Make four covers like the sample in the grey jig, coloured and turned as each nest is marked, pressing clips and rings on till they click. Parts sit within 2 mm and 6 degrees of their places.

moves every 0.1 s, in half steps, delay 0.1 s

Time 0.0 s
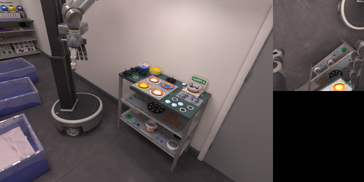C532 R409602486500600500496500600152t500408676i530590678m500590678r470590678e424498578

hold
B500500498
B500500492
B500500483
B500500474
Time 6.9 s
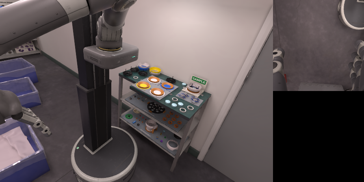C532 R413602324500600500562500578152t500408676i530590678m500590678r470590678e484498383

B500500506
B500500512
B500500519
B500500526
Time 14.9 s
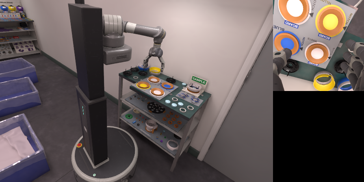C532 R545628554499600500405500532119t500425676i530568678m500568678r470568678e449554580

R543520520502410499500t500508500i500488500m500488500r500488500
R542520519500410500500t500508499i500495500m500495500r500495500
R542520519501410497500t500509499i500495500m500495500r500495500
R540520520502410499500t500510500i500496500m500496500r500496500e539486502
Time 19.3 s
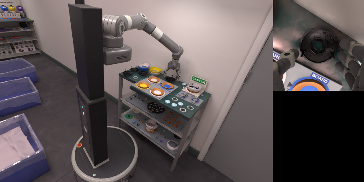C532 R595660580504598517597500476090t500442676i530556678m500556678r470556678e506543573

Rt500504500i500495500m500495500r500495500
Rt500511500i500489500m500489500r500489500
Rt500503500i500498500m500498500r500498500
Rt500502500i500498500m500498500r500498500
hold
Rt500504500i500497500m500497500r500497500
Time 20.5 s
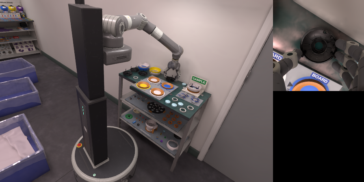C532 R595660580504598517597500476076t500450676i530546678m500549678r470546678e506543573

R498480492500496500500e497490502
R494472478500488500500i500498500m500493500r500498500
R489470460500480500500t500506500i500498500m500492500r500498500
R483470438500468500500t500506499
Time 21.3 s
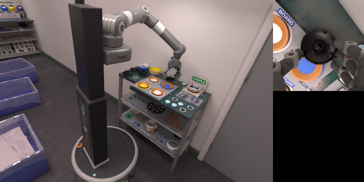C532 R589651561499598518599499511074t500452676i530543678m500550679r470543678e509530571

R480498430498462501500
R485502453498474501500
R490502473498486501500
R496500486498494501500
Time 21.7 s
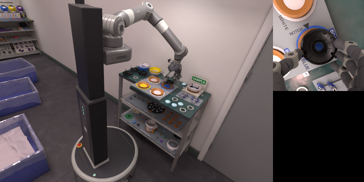C532 R584650546494598517592499539074t500452676i530543678m500550679r470543678e515524566

R500500496
hold
hold
R497510502
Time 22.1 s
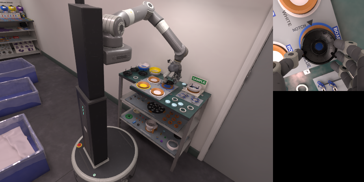C532 R583651544493599516591500542074t500452676i530543678m500550679r470543678e516523565

R494522501
R496528500502500499500
R498526501e502524503
R500518500e499522506
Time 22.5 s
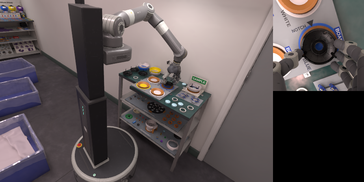C532 R582655544493598516591500542074t500452676i530543678m500550679r470543678e516526566

R500512500e501512502
Re502502499
hold
hold
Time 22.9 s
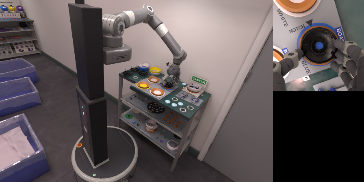C532 R582657544493598516591499542074t500452676i530543678m500550679r470543678e517529566

hold
Rt500502500m500495500
Rt500501500m500500501
Rt500498500i500502500m500502500r500502500
Rt500497500i500503500m500503500r500503500
Rt500496500i500505500m500504500r500505500
Rt500492500i500511500m500507500r500511500
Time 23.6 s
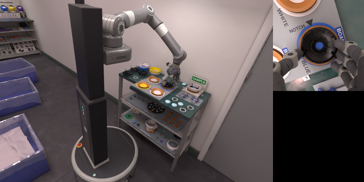C532 R582657544493598516591499542079t500450676i530545678m500552679r470545678e517529566

Rt500494500m500504499
Rm500500499
Rt500498500
Rm500498500
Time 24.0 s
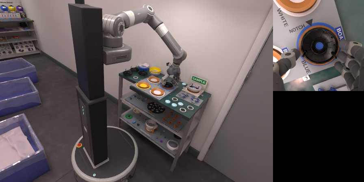C532 R582658544493598516591499542088t500444676i530554678m500556678r470554678e517529566

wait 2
R500488500t500502500i500499500r500499500
R498472501t500505500i500498500m500498500r500498500
R490458511t500501500i500499500m500499500r500499500
R477452524499498498500t500504500i500497500m500497500r500498500
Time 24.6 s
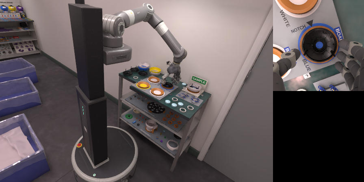C532 R582652545493598517591499542084t500446676i530554678m500554678r470554678e515524566

R457458545496494498500t500499500i500499500m500498500
R441472564494492499500i500499500e414476536
R428486577492490498500t500499500e402488539
R422496583492490498500e402496535
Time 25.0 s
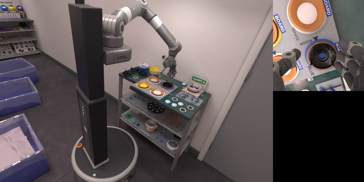C532 R572646555495599513589499546083t500446676i530552678m500552678r470552678e503519571

R420504587493490497500e398500530
R419510585493490497500e398508525
R419512585493490497500e404514519
R420514587493488497500e405514514
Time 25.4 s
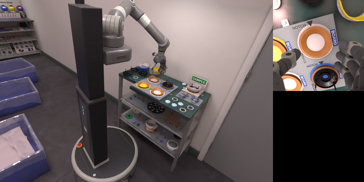C532 R551647577497600507585499553083t500446676i530552678m500552678r470552678e475519579

R419516585493488497500e409520509
R419516583495490496500e413520504
R426514578495490496500e423522501
R434512569496492498500
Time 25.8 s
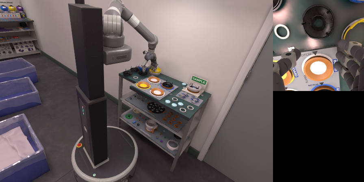C532 R534650595499600502580500560083t500446676i530552678m500552678r470552678e455524580

R453510550497494499500
R472506531499496498500
R487502513
R495500503
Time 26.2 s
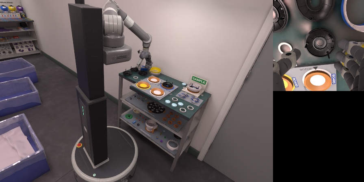C532 R527652603501600500578500563083t500446676i530552678m500552678r470552678e449526580

hold
hold
hold
R500516500
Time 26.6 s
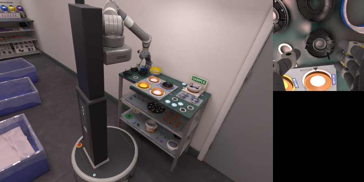C532 R527652603501600500578499563083t500446676i530552678m500552678r470552678e449526580

R499532503498500501500
R499534503
R499528503e502524503
R499520498e499520503
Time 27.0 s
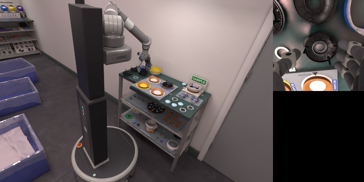C532 R526658604500600499578501563083t500446676i530552678m500552678r470552678e450529580

R500512500
hold
hold
hold
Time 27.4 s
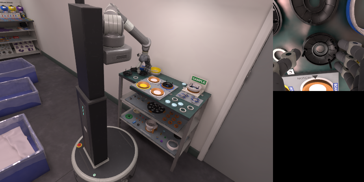C532 R526660603500600499578500563083t500446676i530552678m500552678r470552678e450533581

Rt500504500i500496500m500496500r500496500
Rt500511500i500489500m500489500r500489500
Rt500503500i500499500m500499500r500499500
Rt500502500i500498500m500498500r500498500
Ri500499500m500499500r500499500
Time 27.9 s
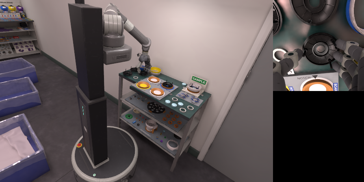C532 R526660603500600500578500563072t500451676i530547678m500547678r470547678e450532581

Rt500504500i500496500m500496500r500496500
Rt500507499i500496499m500495499r500496499
Rt500500499i500495500m500495500r500495500
Rt500502500i500499500m500499500r500499500
Rt500505500i500497500r500497500
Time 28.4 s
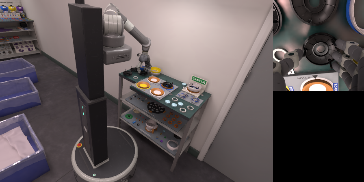C532 R526660603500600500578500563067t500452676i530545678m500542678r470545678e450532581

R502498499t500507500m500500499
R502490496t500507500i500497500m500499500r500497500
R505480492501498502500t500507499i500496499m500498500r500496499
R515476479501496502500
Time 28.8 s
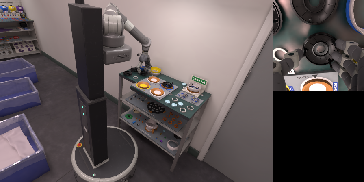C532 R527659603500600500578500563065t500453676i530546678m500542678r470546678e451530581

R529476463500494500500
R546476446500492500500e532474499
R558480429500490500500e547478499
R566484417500488500500e563478499
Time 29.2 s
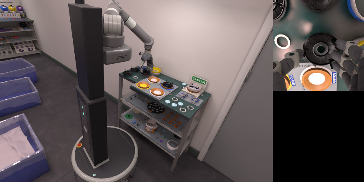C532 R533654596500600500575500566063t500454676i530546678m500541678r470546678e455526580

R570486415500488500500e569478498
R562488422500488500500e563486496
R550492436500490500500
R533494458500494500500
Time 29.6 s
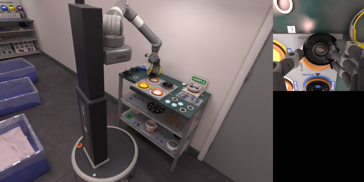C532 R547651578500600501568500573063t500454676i530546678m500540678r470546678e469521580

R520496476
R509500488497498499500
hold
hold
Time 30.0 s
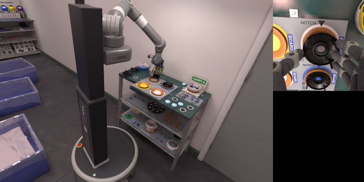C532 R552650571499600500566500575063t500454676i530546678m500540678r470546678e476520579

hold
R498510501
R497522502500502500500
R496528500
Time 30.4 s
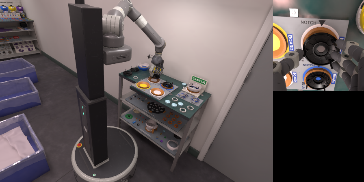C532 R552651571500600500566500575063t500454676i530546678m500540678r470546678e475521579

R497526499
R500518500
R500510500
R500504500
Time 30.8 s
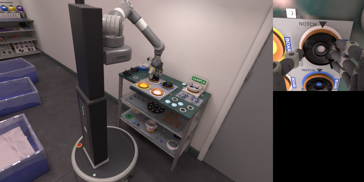C532 R552657571499600500566501575063t500454676i530546678m500540678r470546678e477525580

R500502500
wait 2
Rt500504500i500496500r500496500
Rt500501500i500499500r500499500
R500498500500498500500t500499500i500501500m500501500r500501500
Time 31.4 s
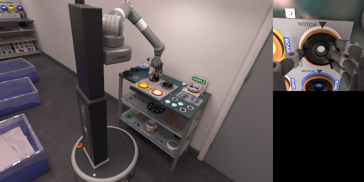C532 R552657571500600500566500575064t500453676i530546678m500540678r470546678e477525580

R500496500t500498500i500502500m500503500r500502500
R500488500t500497500i500504500m500504500r500504500e493492500
R498476501t500496500i500505500m500505500r500505500e492486498
R492466510500494500500t500494500i500505500m500509500r500505500e482476497
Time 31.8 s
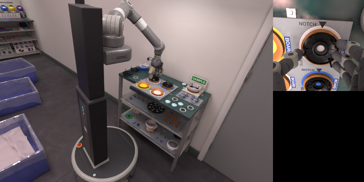C532 R552655571500600500566500575069t500451676i530549678m500543678r470548678e476524580

R480464521500486500500i500503500m500508500r500503500e474468495
R461472543500470500500i500501500e460472496
R443484563500456500500e449478496
R431494578500446500500e441482496
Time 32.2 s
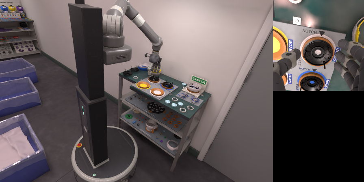C532 R543648581500600500548500588082t500446676i530552678m500551678r470552678e467517579

R425500584500440500500e446488496
R422504588500438500500e449494496
R422506588500438500500e453498496
R423508585500440500500e460502496
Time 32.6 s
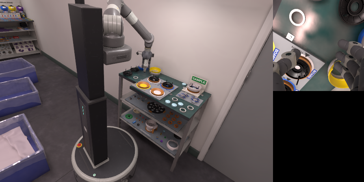C532 R527649600500600500503500600082t500446676i530552678m500552678r470552678e455515578

R423510585500440500500e463506497
R429510579500444500500e471510499
R437508569501452502500e478510499
R456506551501466502500
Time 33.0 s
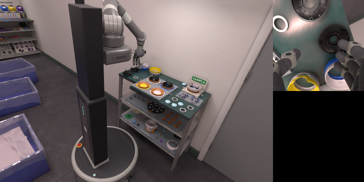C532 R512651615500600499465501594082t500446676i530552678m500552678r470552678e449516577

R474504530503480501500
R490502513503490501500
hold
hold
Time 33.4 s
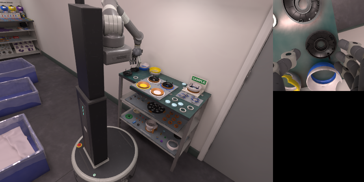C532 R507652621500600500451500587082t500446676i530552678m500552678r470552678e447518577

R500516500
R498530501
R498534501499500498500
R498528501
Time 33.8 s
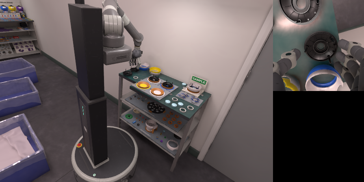C532 R507656622499600500452500588082t500446676i530552678m500552678r470552678e448520578

R497520499
R500512500
hold
hold
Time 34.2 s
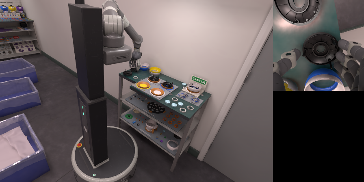C532 R507660622500600500452500588082t500446676i530552678m500552678r470552678e449523579

hold
Rt500508500i500491500m500491500r500491500
Rt500502500i500499500m500499500r500499500
Rt500505500i500498500m500498500r500498500
Rt500505500i500495500m500495500r500495500
Ri500495500m500495500r500495500
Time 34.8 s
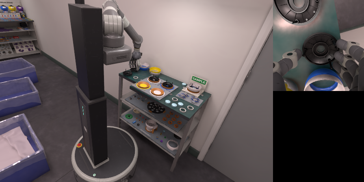C532 R507660622500600500452500588075t500449676i530549678m500548678r470549678e449523579

Rt500505500i500495500m500495500r500495500
Rt500501500i500499500m500501500r500499500
Rt500504499i500498500m500499500r500498500
Rt500506499i500497500r500497500
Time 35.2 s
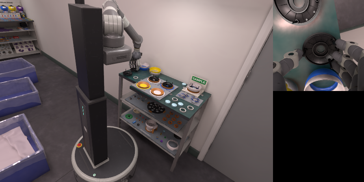C532 R507660622500600500452500588068t500452676i530546678m500544678r470545678e449523579

Rm500498500
R501494497t500506500i500496500m500498500r500496500e494498499
R501482494500502500500m500498500e493490497
R503468482500508500500i500495500e493472493
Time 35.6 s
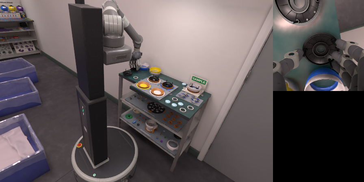C532 R507659621500600500452500588065t500453676i530546678m500542678r470546678e448523579

R510458463500516500500t500506499i500495499r500495499e494462490
R518458437500526500500e492456486
R521464412498538501500e495454484
R523474396498544501500e501458486
